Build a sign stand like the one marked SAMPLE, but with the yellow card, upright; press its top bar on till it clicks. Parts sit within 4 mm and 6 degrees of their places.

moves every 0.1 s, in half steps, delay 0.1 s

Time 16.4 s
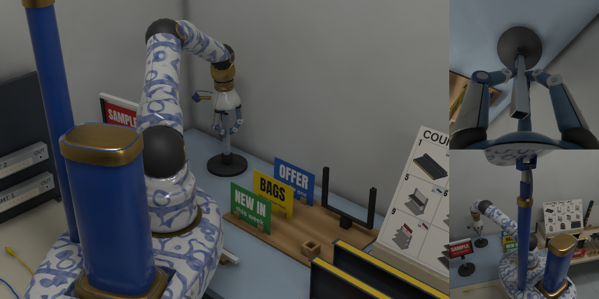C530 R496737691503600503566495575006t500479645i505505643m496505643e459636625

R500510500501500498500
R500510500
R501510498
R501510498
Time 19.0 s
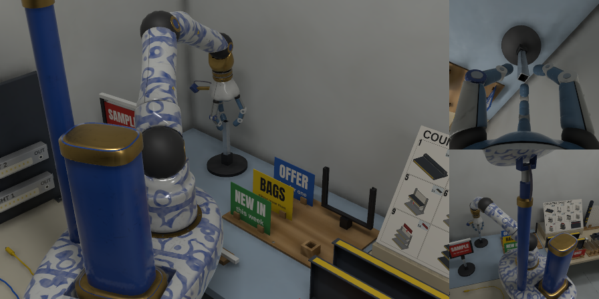C530 R496725689504600504565494575039t500471646i523513646m477514646e457630622

R561462431498502501500i504502500m497502500
R574486416498504501500
R579496413498504501500t500499500
R579496413
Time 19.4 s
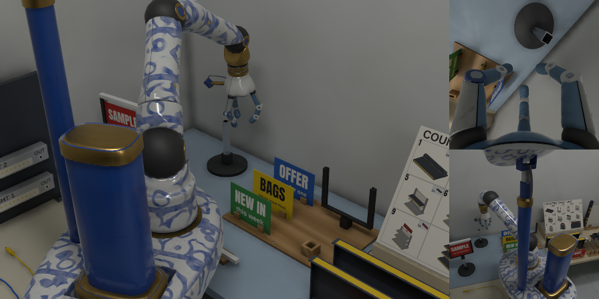C530 R508718674503600504567495574045t500469646i527515646m474515646e462620615

R579498411498502501500
R579498411498504501500e536480477
R579500411498504501500
R577500412498504501500
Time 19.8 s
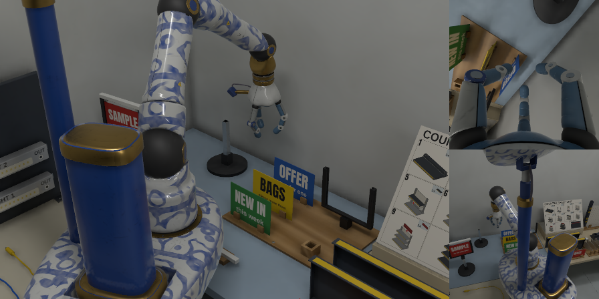C530 R524718656502600503568496573045t500469646i527515646m474516646e470614609

R577502411
R579502411498502501500
R579500413498502501500
R579502413498504501500
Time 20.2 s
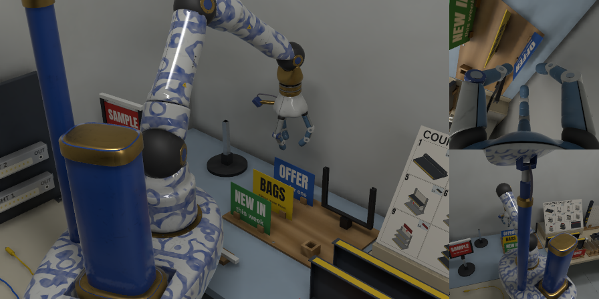C530 R541718637501600502570498572045t500469646i527515646m474516646e480611604

R579502413498504499500
R576502414498504499500e547508483
R579502411e549512482
R574502416498502501500
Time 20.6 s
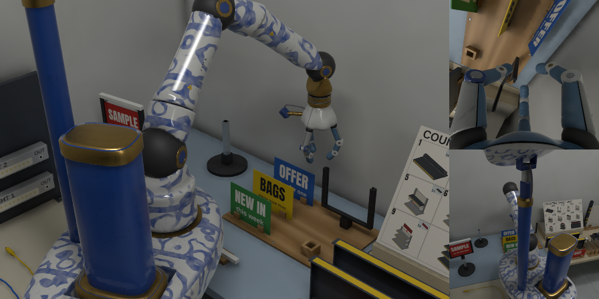C530 R557719619501600501571499570045t500469646i527515646m474516646e490612599

R572502420498504501500
R561502431
R547500447
R529500467
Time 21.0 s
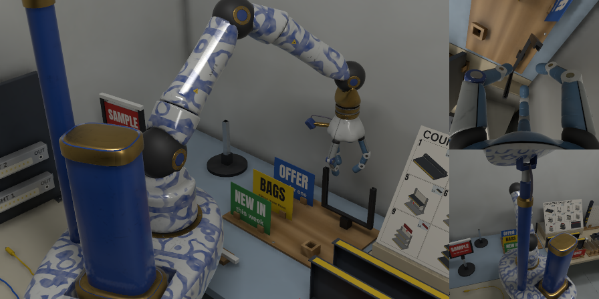C530 R571719604500600500573500569045t500469646i527515646m474516646e501615595

R512500487
hold
hold
hold
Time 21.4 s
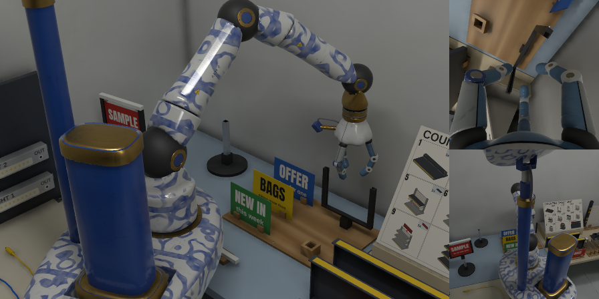C530 R573719601500600500573500569045t500469646i527515646m474516646e504616593

hold
hold
hold
R498500499
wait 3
R500518500
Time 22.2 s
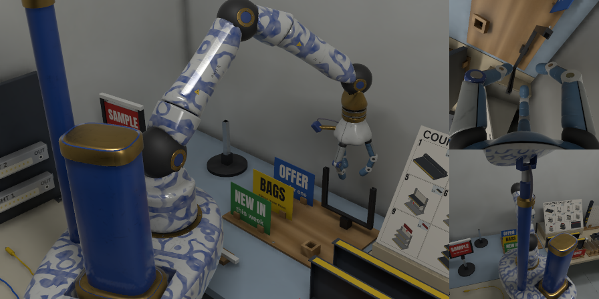C530 R573719601500600500573500569045t500469646i527515646m474516646e504615593

R500538500
R500562500
R501578498
R501590498
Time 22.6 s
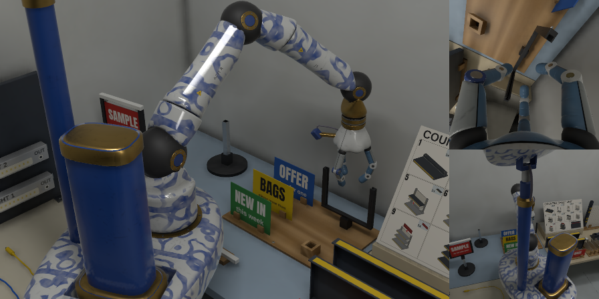C530 R573727601500600500573500569045t500469646i527515646m474516646e506619595

R498594499
R498592499e531552516
R498584499e527550514
R500568500e522542509
